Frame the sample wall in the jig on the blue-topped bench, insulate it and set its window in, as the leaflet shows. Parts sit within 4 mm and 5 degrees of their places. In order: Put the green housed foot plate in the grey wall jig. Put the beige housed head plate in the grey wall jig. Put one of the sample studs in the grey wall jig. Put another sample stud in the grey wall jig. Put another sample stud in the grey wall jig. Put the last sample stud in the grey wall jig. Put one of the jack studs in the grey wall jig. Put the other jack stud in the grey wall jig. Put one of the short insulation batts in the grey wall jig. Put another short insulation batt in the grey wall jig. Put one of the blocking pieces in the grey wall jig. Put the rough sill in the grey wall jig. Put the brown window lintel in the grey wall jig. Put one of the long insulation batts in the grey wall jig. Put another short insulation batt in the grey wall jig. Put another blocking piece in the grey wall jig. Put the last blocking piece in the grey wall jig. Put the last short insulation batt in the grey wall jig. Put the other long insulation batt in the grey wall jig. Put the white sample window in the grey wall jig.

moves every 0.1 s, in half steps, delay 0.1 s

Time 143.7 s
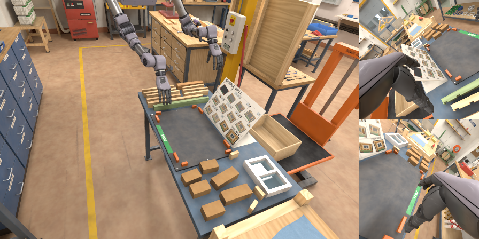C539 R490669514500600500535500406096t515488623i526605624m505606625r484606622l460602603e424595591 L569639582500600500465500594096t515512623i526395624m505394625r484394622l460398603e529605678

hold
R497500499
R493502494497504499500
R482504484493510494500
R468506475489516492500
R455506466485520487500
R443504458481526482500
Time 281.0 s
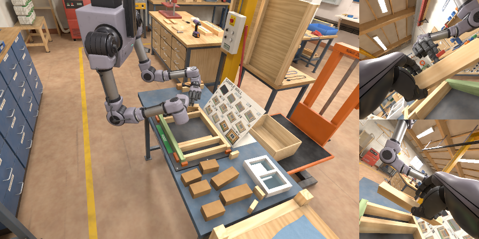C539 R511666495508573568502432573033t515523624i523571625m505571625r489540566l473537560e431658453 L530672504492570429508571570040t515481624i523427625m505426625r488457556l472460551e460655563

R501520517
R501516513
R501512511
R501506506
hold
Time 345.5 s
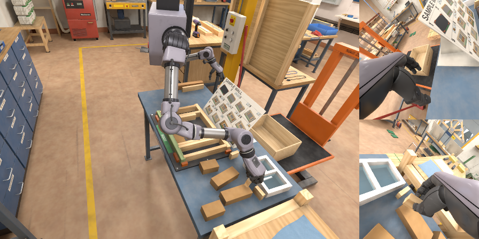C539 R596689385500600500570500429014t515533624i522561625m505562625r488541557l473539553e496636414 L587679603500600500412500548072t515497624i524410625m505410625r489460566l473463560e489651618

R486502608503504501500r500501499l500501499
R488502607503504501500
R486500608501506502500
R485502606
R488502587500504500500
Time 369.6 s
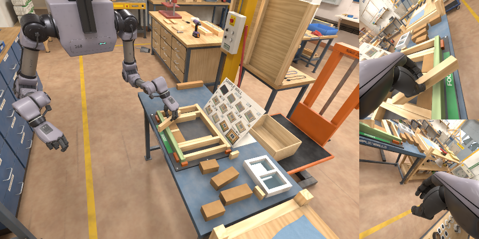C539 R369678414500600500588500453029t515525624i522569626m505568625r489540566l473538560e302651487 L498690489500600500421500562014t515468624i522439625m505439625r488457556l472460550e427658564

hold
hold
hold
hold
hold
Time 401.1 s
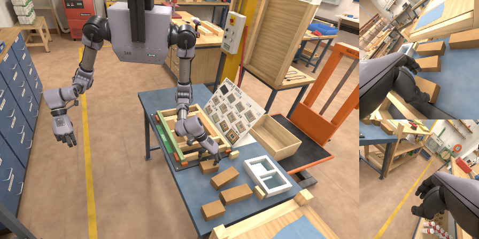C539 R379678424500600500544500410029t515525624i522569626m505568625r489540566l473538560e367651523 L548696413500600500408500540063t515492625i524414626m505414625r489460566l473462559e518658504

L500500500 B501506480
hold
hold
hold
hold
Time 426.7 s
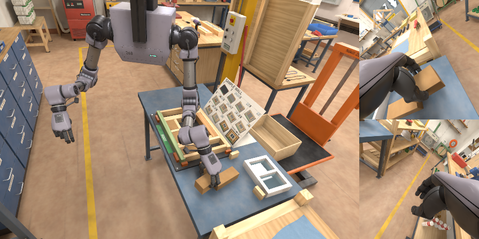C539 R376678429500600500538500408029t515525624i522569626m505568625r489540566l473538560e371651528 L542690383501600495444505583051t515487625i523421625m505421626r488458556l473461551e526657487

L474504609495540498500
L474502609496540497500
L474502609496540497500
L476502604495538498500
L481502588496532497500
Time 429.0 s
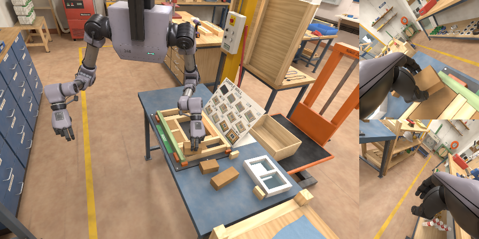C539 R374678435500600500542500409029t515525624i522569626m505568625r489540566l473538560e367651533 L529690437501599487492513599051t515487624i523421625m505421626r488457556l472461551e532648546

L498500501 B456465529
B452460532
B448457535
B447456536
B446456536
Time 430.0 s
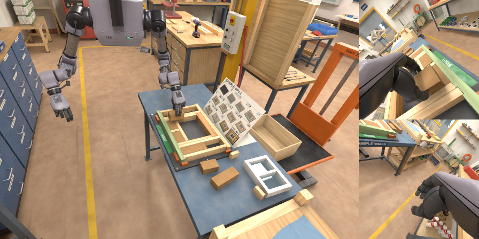C539 R357678470500600500562500422029t515525624i522569626m505568625r489540566l473538560e327651562 L507690509504599488469513594051t515487624i523421625m505421626r488457556l472461551e484648615

B472478518
B479484513
B488490508
hold
hold
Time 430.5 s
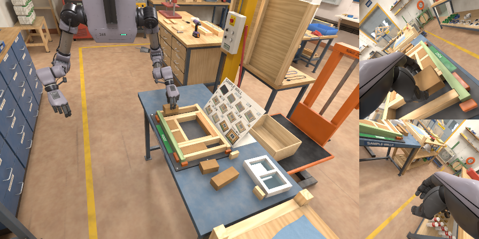C539 R351678477500600500566500425029t515525624i522569626m505568625r489540566l473538560e315651569 L499690524505599488464513592051t515487624i523421625m505421626r488457556l472461551e469648631

hold
hold
hold
hold
L496508502
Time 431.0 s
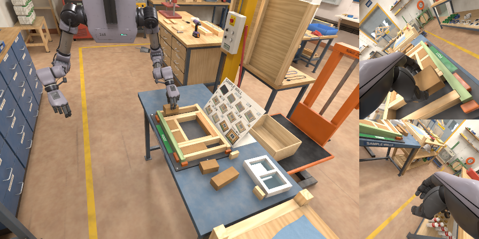C539 R352678476500600500566500425029t515525624i522569626m505568625r489540566l473538560e315651569 L500690523505599488464513592051t515487624i523421625m505421626r488457556l472461551e469648630

L490516502500502500500
L486518504499502498500
L487516506
L493514503
L498510501
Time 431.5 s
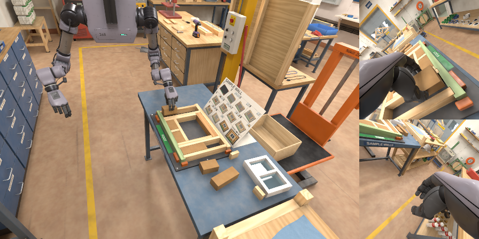C539 R352678476500600500566500425029t515525624i522569626m505568625r489540566l473538560e315651569 L497694524505599488465513593051t515487624i523421625m505421626r488457556l472461551e464648631

L501508497
L500510500
L499510503
L498508505
L499508503
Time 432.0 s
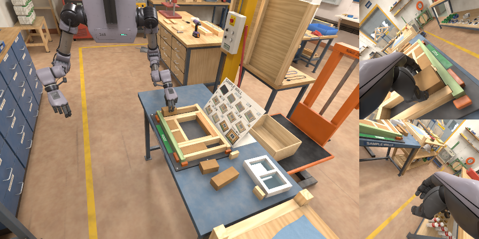C539 R352678476500600500566500425029t515525624i522569626m505568625r489540566l473538560e315651569 L497697525505599488465513593051t515487624i523421625m505421626r488457556l472461551e463648631

L500510500503502501500
L503510496511502504500
L503510492516500506500
L502506495513500505500t501483497l500499500
L499502498505500502500
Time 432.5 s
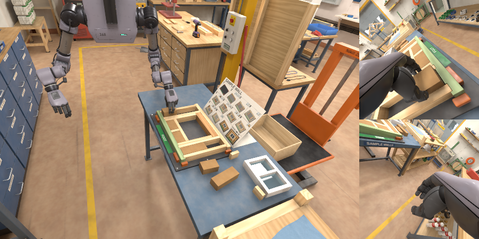C539 R352678476500600500566500425029t515525624i522569626m505568625r489540566l473538560e315651569 L497699524502600495465506594051t515487624i523421625m505421626r488457556l472461551e464650627

hold
hold
L501512497504500500500
L501522497508500503500
L499522498
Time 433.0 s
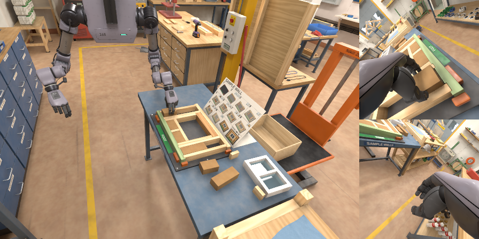C539 R352678477500600500566500425029t515525624i522569626m505568625r489540566l473538560e315651569 L497700524502600497465503594050t515487624i523421625m505421626r488457556l472460551e465651625

L500514500t501482498m500510498
L500506500
hold
hold
hold
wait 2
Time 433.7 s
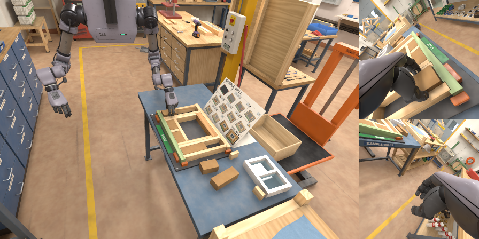C539 R352678476500600500566500425029t515525624i522569626m505568625r489540566l473538560e315651569 L497703523501600499465501594050t514487624i523421625m505421626r488457556l472460551e465651624

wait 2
L499500498t501491499i500504499m500505499
L499502498t500501500i500501500m500501500
Li500499500m500499500
hold
Lt500499500i500499500m500498500
L500498500t500501500i500498500
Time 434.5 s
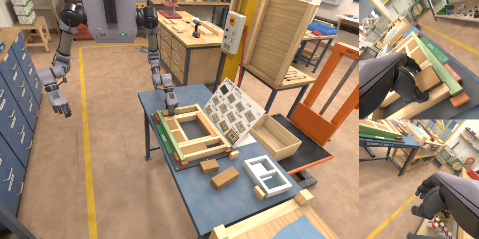C539 R352678476500600500566500425029t515525624i522569626m505568625r489540566l473538560e315651569 L497704523501600499465501594054t514489624i523420625m505420626r488457556l472460551e465652624

L500490500t500504500i500495500m500494500
L500480500t500505500i501494500m500494500r500502504l500501504
L500470500t500503500i500496500r500501505l501503505
L500466500501500502500r500501505l501502506
L500476500t501500500r500501505l500501504
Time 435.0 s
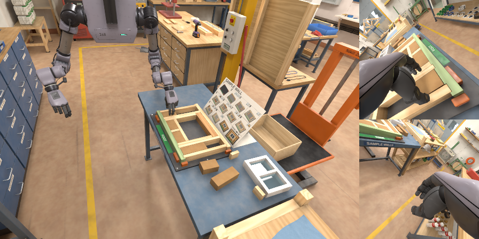C539 R352678476500600500566500425029t515525624i522569626m505568625r489540566l473538560e315651569 L497699523501600499465501594064t514493624i524414625m505414626r488458560l473462555e465651624

Lr500501505l500500503
Lr500501504l500500502
hold
L504500498t500498500i500502500m500502500r500501501
L519500489500498500500t500495500i500505500m500505500
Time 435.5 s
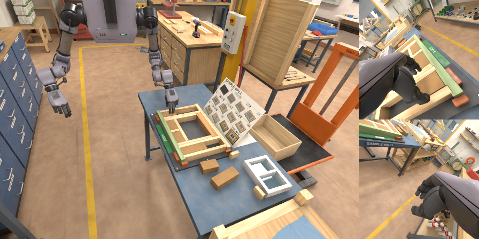C539 R352678476500600500566500425029t515525624i522569626m505568625r489540566l473538560e315651569 L497697523500600500465500594064t515493624i524414625m505413626r489459565l473462559e466651624

L539500475t500491500i499508500m500509500
L559498461500496500500t500489500i499510500m500510500
L573496453500494500500t500489500i499511500m500511500
L578498450500494500500t500490500i500505500m500506500
L580498449500494500500t500497500i500505500m500506500
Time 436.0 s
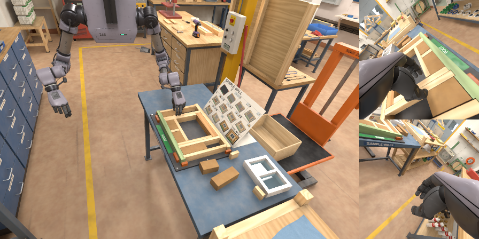C539 R352678476500600500566500425029t515525624i522569626m505568625r489540566l473538560e315651569 L511696515500600500462500592038t515480624i523427625m505427626r489460566l473462559e481651618

L582498449499492498500t500497500i500504500
L577496451499494498500i500502500m500503499
L563498460500496500500t500491498i500504499m500505498r500500498l500500499
L547498469500496500500t500498500i500501500m500501500r500500501l500500501
L526498484r500500501
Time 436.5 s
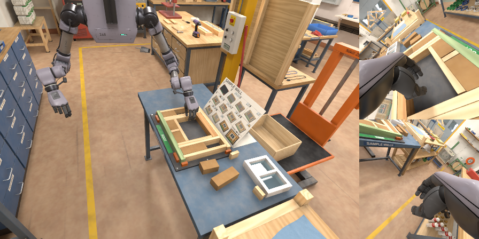C539 R352678476500600500566500425029t515525624i522569626m505568625r489540566l473538560e315651569 L530696502499600500457500590025t515472624i522432625m505433624r489460565l473462559e498649604

Lt500503501r500500501l500500501
Lm500499500
L500502500
hold
L500500500 B501501500
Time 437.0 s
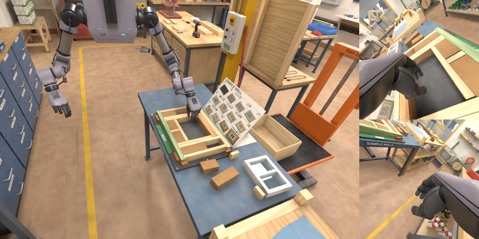C539 R352678476500600500566500425029t515525624i522569626m505568625r489540566l473538560e315651569 L532696501500600500457500590028t515474624i522432625m505432625r489460566l473462560e499648602

B505504500
B512509500
B521516499
B530523499
B538529499
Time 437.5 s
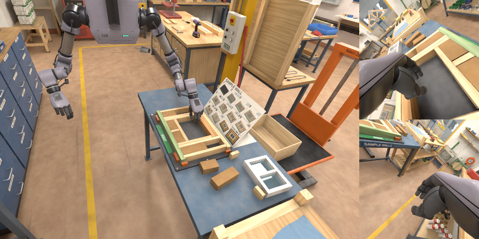C539 R357678472500600500566500425029t515525624i522569626m505568625r489540566l473538560e319651565 L538696496500600500457500590028t515474625i522432625m505432625r489460566l473462560e503649598

B544534499
B549537498
B551539498
B553540499
B554542499
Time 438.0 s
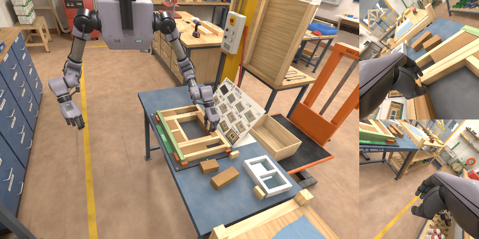C539 R380678451500600500565500424029t515525624i522569626m505568625r489540566l473538560e341651546 L561696474500600500457500590028t515474625i522432625m505432625r489460566l473462560e526649577

B554541498
B551539498
B545534499
B540530499
B532525499
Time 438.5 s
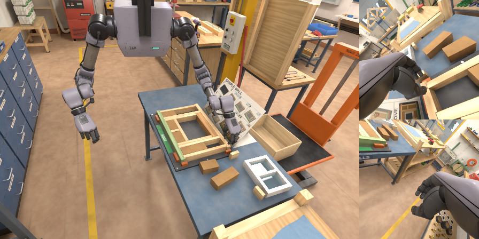C539 R405678428500600500565500424029t515525624i522569626m505568625r489540566l473538560e367651523 L586696451500600500458500591028t515474625i522432625m505432625r489460566l473462560e552649554

B524519499
B516513500
B508506500
hold
hold
